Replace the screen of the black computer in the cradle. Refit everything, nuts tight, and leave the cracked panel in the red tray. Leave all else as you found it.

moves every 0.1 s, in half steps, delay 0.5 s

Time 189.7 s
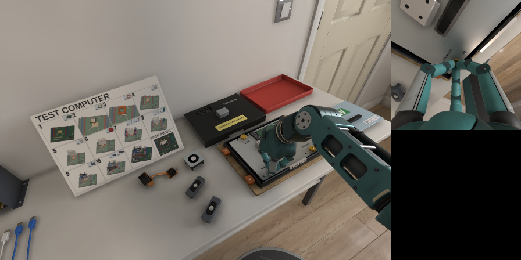C543 R546630338500600500563500422004t500489653i509505652m491505652e566560260

R500510502498390502500
R500510502500390502500
R498504500498414502500i502501502
R498494500498456502500
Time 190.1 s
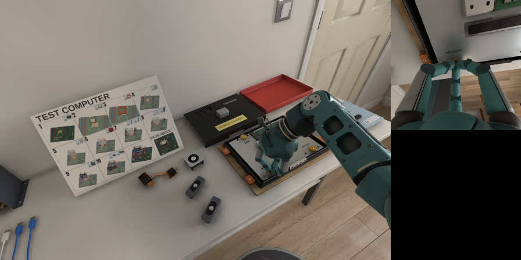C543 R546630338501600501599499486004t500489653i509505652m491505652e563562269

R498490500498510502500i503502502m497502502
R500492500500562502500i502501501m499501501
R500496498500594500500i500500499m500500499
R498498498500604500500m501499499
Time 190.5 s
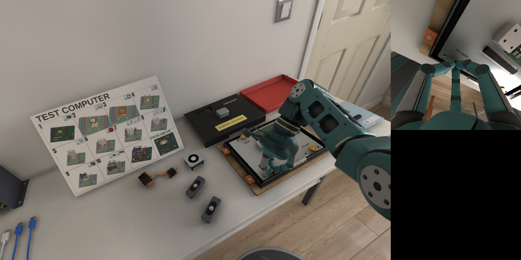C543 R546630339501600501581499558003t500489653i508504652m492505652e563562282

R498498498502606500500
R500500500502606500500
R500500500502608500500
R500500500500606500500
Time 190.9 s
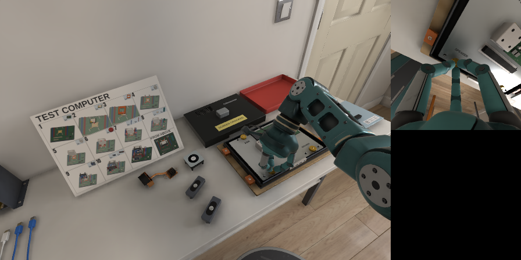C543 R546629339500600500591500542007t500489653i510506654m489506654e563562282

R500500498502600500500
R500500500502590500500
R498500500502580500500
R498508502502554500500
